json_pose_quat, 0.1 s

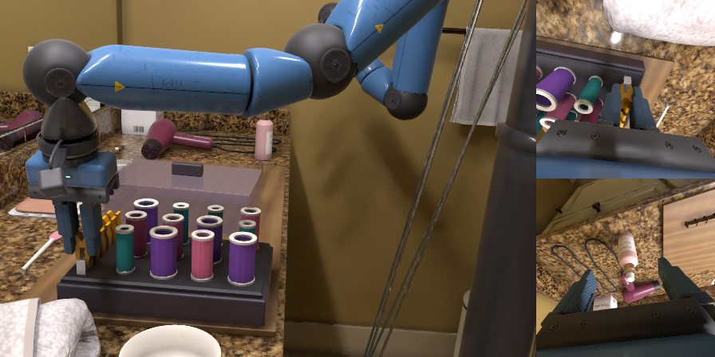R 355 -440 196, 39 -4 -92, 10 99 0, 94. L 616 416 103, 0 -17 -99, 100 0 0, 18. Base. Camera 356 1045 399, 4 -96 -29, -100 -6 6
{"right": {"position": [0.355, -0.440, 0.196], "rotation": [0.200, 0.049, 0.979, -0.011], "gripper": 0.094}, "left": {"position": [0.616, 0.416, 0.103], "rotation": [0.058, 0.706, 0.703, -0.061], "gripper": 0.018}, "base": [0.000, 0.000, 0.000]}

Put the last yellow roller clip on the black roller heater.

{"left": {"position": [0.616, 0.416, 0.094], "rotation": [0.059, 0.706, 0.703, -0.061], "gripper": 0.010}}
